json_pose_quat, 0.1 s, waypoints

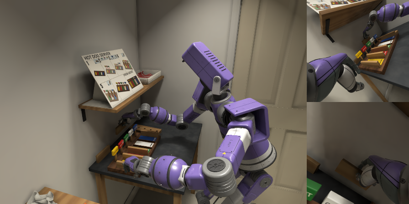R 611 -403 136, 31 -15 -94, 84 -42 34, 0, tips 19 59 115, 23 84 126, 5 41 64, -10 38 58. L 553 100 127, 16 -30 -94, -46 82 -35, 28, tips 14 -25 125, 21 -68 125, 4 -68 125, -13 -69 122. Base. Camera 523 907 792, -9 -94 -34, -99 11 -2
{"right": {"position": [0.611, -0.403, 0.136], "rotation": [0.149, 0.837, 0.518, 0.091], "gripper": 0.000, "thumb": [0.019, 0.059, 0.115], "index": [0.023, 0.084, 0.126], "middle": [0.005, 0.041, 0.064], "ring": [-0.010, 0.038, 0.058]}, "left": {"position": [0.553, 0.100, 0.127], "rotation": [0.041, -0.248, 0.953, -0.170], "gripper": 0.028, "thumb": [0.014, -0.025, 0.125], "index": [0.021, -0.068, 0.125], "middle": [0.004, -0.068, 0.125], "ring": [-0.013, -0.069, 0.122]}, "base": [0.000, 0.000, 0.000]}

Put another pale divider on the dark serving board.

{"right": {"position": [0.596, -0.399, 0.160], "rotation": [0.147, 0.838, 0.518, 0.091], "thumb": [0.020, 0.065, 0.110], "index": [0.022, 0.077, 0.126], "middle": [0.005, 0.040, 0.064]}, "left": {"position": [0.552, 0.100, 0.127], "gripper": 0.029}}
